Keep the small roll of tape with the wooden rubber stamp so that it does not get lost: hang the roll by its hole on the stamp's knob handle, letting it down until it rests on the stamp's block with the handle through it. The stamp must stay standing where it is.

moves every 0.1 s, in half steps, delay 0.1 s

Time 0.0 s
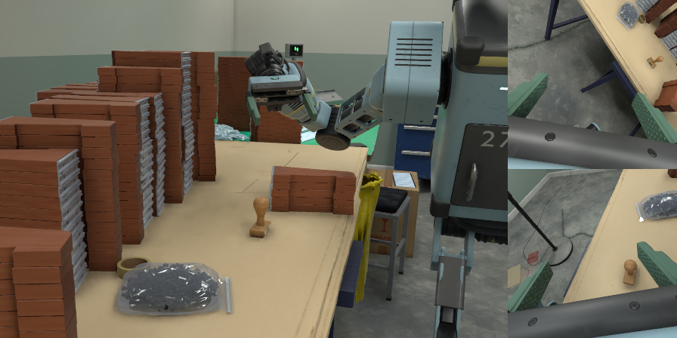C513 R519536515519547414402506481110e560554599 L635518429427568489460471587110e736525417

hold
R492506490503504500500
R479514473506510497494
R462524452510518495500
R448534436515528495495
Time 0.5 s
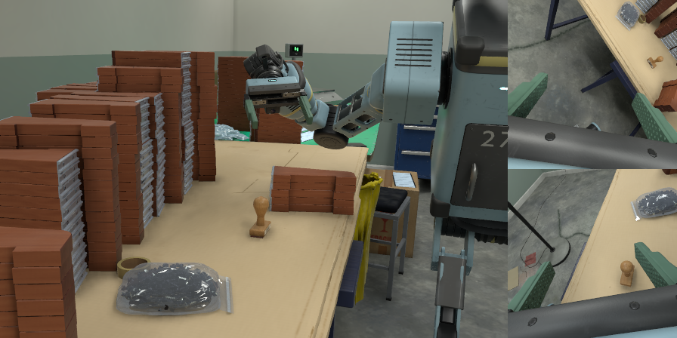C513 R516538511516549414401508487104e558553599 L635518429427568489460471587110e736525417

R442538428517532494500
R439540425517532494496
R436542425517532494500
R436542425517534494495
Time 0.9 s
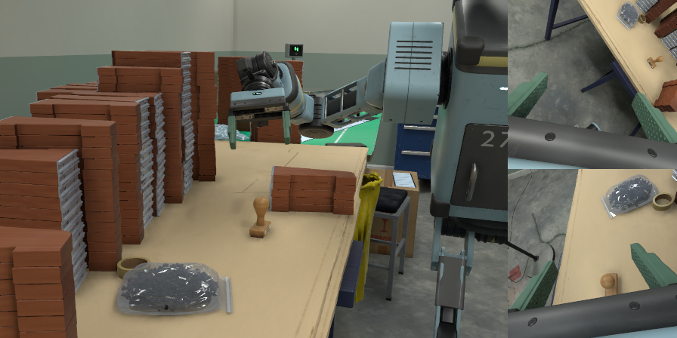C513 R503547495500560420401514511095e547546596 L635518429427568489460471587110e736525417

R439540425518534495500
R440536423518534495497
R441532425517534494500
R444528427517534494500e420446430
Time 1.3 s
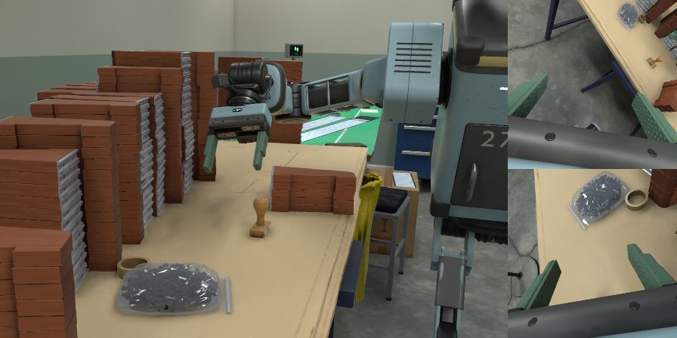C513 R490555479485571431408515536087e529536587 L635518429427568489460471587110e736525417

R453520438511536497500
R465512455506538500496
R472506466504538501500
R473506467504538501500
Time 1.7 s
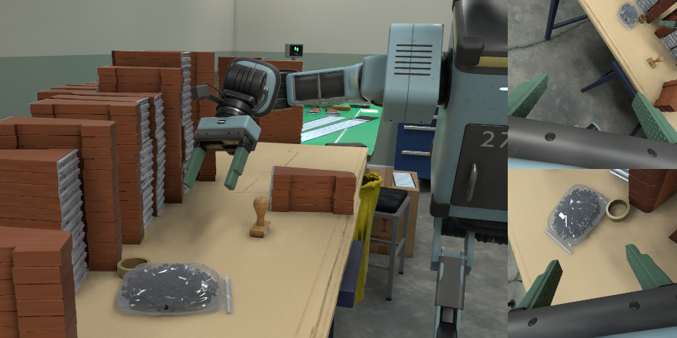C513 R481560466470576443422514560083e515527574 L635518429427568489460471587110e736525417

R474506466503538503500
R474504466501538501496
R476504467503538500500
R476504467504538501500
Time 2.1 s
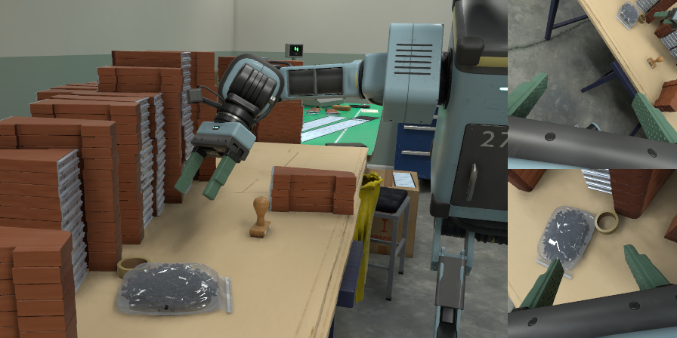C513 R476561460456577454439512578079e508522561 L635518429427568489460471587110e736525417

R479502467503536503500
R479502467503536500496
R479502467503538500500
R479502467504538501500
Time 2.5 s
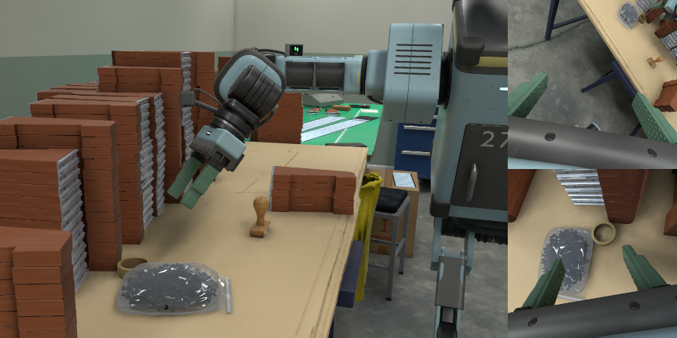C513 R471561453445578471463509593075e503514545 L635518429427568489460471587110e736525417

R482504470504536501500
R482506473503536500497
R481506477501536501500
R479510481504536501500e505492429
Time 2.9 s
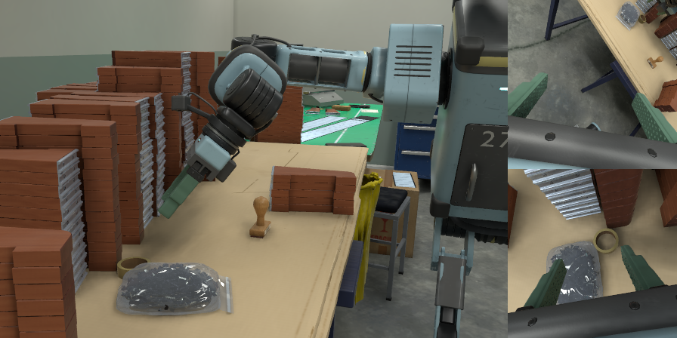C513 R466563445439579492494506600072e502508527 L635518429427568489460471587110e736525417

R480514487504536501500
R481520491504536501496
R481520497504536501500
R482524502503538503500
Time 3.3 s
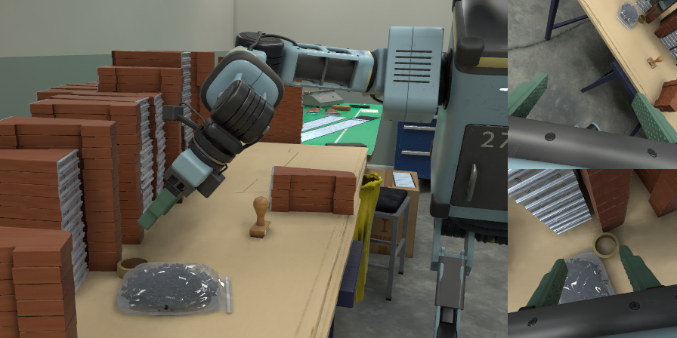C513 R462566442438578512522502598068e504506512 L635518429427568489460471587110e736525417

R483526506501536501500
R483528509503532500500
R488524510503524500500
R492516509501516501497
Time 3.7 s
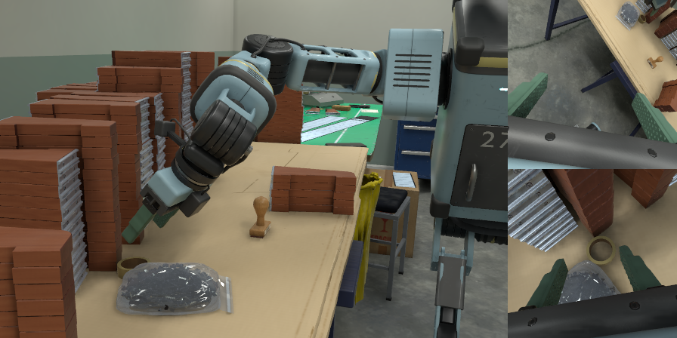C513 R458572444443577530547500589068e507508501 L635518429427568489460471587110e736525417

R496508504500510500497
hold
hold
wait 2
R489512509
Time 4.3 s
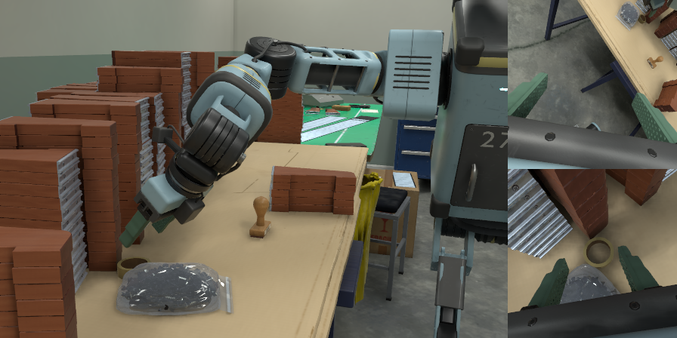C513 R458574445445577533552500585065e508509498 L635518429427568489460471587110e736525417

R481524518501500501500
R476536524e499504501
R474542522e500506500
R482542514e503508494
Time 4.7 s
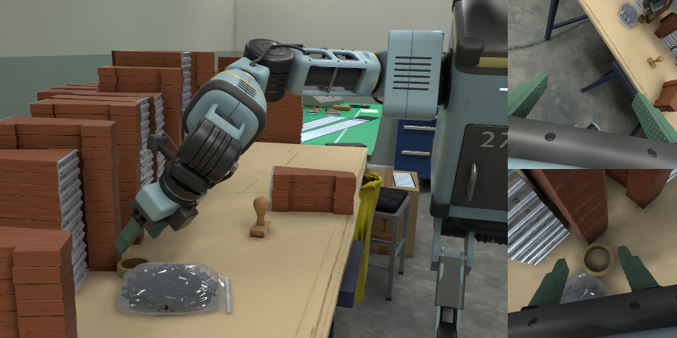C513 R454578448445576534552500585065e508510498 L635518429427568489460471587110e736525417

R492542509e504508490
R497534503e504510490
R500526500e504508490
R501516499e503508494
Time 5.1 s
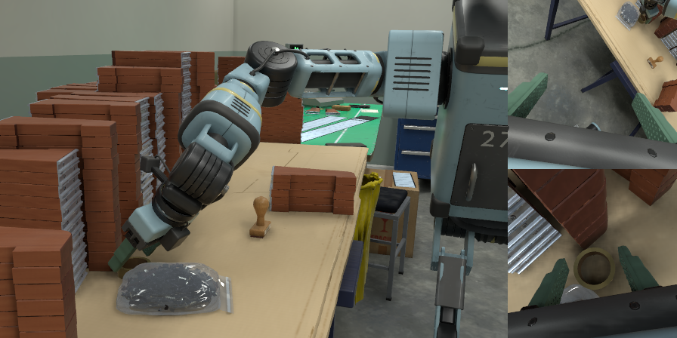C513 R451587450445576534552500585065e508512496 L635518429427568489460471587110e736525417

Re501502499
hold
R500500500500500500484
hold
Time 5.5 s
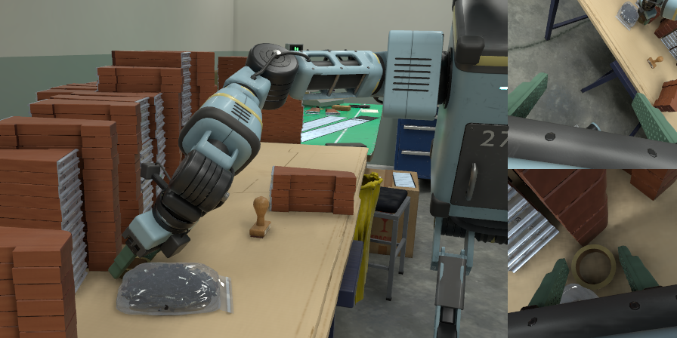C513 R451589450445576534552500585065e509513496 L635518429427568489460471587110e736525417

hold
hold
R500500500500500500495
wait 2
R500478500
